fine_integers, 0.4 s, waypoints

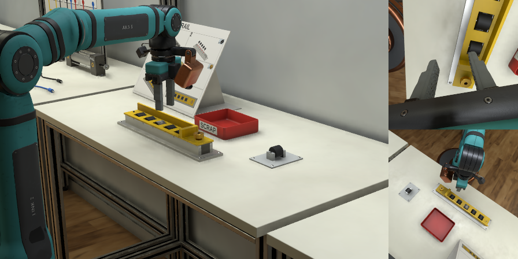R 602 -68 132, 0 1 -100, 99 -11 0, 46. Camera -916 -833 602, 87 39 -31, 40 -92 -3
60230,-6826,13210,-23334,-20920,-97,4567

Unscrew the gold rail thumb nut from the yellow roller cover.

60124,-14189,10214,-30530,-7324,-80,4567
